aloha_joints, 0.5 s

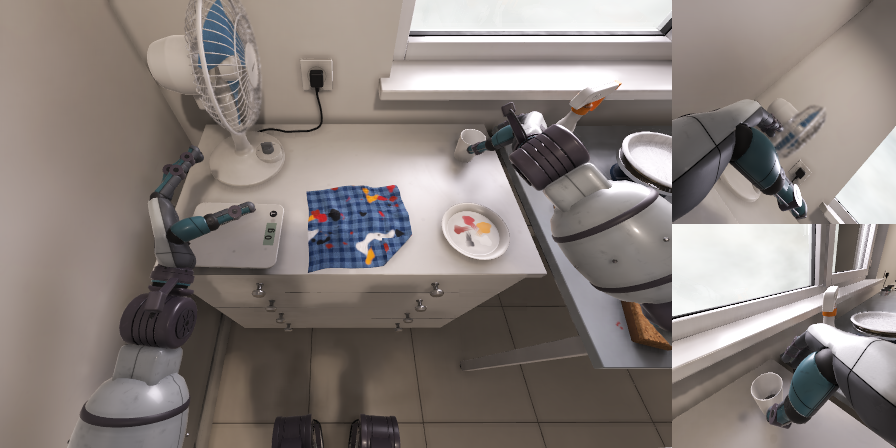R joints 42 51 -18 119 6 -72 106, 753 -387 100, 59 24 -77, 52 -84 14, 83, tips 21 7 153, 30 110 155, 6 110 155. L joints 1 13 5 136 15 -2 77, 545 216 182, 74 -67 6, -62 -71 -32, 119, tips 21 13 152, 30 -130 154, 6 -130 154. Torso joints 391. Camera 218 0 575, 52 0 -86, 0 -100 0
[0.021, 0.230, 0.089, 2.376, 0.260, -0.043, 1.341, 1.00, 0.021, 0.013, 0.152, 0.030, -0.130, 0.154, 0.006, -0.130, 0.154, 0.738, 0.889, -0.318, 2.082, 0.110, -1.255, 1.843, 0.70, 0.021, 0.007, 0.153, 0.030, 0.110, 0.155, 0.006, 0.110, 0.155, 0.391]

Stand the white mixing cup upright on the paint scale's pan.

[0.021, 0.230, 0.089, 2.376, 0.260, -0.042, 1.342, 1.00, 0.021, 0.013, 0.152, 0.030, -0.130, 0.154, 0.006, -0.130, 0.154, 0.777, 0.862, -0.386, 1.947, 0.136, -1.064, 1.767, 0.64, 0.021, 0.012, 0.153, 0.030, 0.108, 0.155, 0.006, 0.107, 0.155, 0.391]
